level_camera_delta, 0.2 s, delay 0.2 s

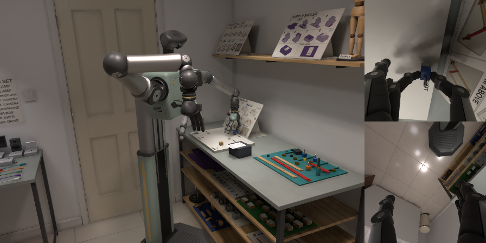R 15 395 1228, 0 100 -1, 52 1 85, 126, tips 0 -75 145, 23 74 147, 0 74 147, -23 74 147. L 392 738 2292, 0 100 -1, 93 0 38, 16, tips 0 18 144, 23 -78 145, 0 -16 146, -23 -78 145. Base. Camera 800, -1 27 96, 100 5 0

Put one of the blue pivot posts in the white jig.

R500500500 L500512500500500500485t500482493i500500500m500527487r500500500 B500500500
